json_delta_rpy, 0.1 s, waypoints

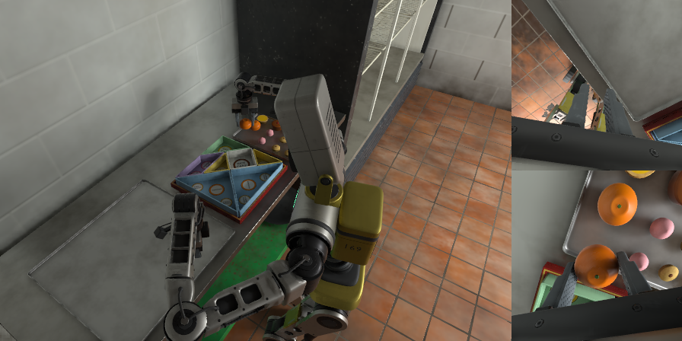R 445 -519 86, 0 0 -100, -94 -35 0, 54. L 369 170 132, 0 0 -100, 43 -90 0, 22. Base. Camera 23 664 1031, 22 -68 -70, -96 -29 -1

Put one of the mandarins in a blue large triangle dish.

{"right": {"position": {"x": 0.5, "y": 33.6, "z": 14.0}, "rotation": {"roll": 0.2, "pitch": 0.0, "yaw": 0.9}, "grip": 0.48}, "left": {"position": {"x": -0.8, "y": 0.5, "z": 0.0}}}
